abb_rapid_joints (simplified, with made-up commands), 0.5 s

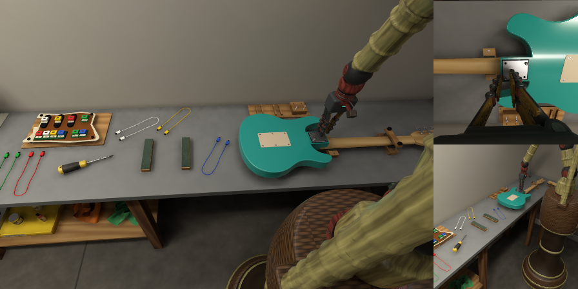R joints 17 25 38 92 1 26 -20, 540 -151 107, 0 0 -100, -4 100 0, 17. Torso joints 392. Base. Camera -89 362 832, 62 -7 -78, -7 -100 3
MoveAbsJ [16.7,24.6,38.0,91.8,0.6,25.5,-19.8], v10, fine, tool0;
g_MoveTo 17.4;
Set_torso [391.5];
Set_base [0.0,0.0,0.0];

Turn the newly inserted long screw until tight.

MoveAbsJ [17.0,24.8,38.0,91.2,0.6,25.8,-89.2], v10, fine, tool0;
Set_base [0.2,-0.2,0.0];
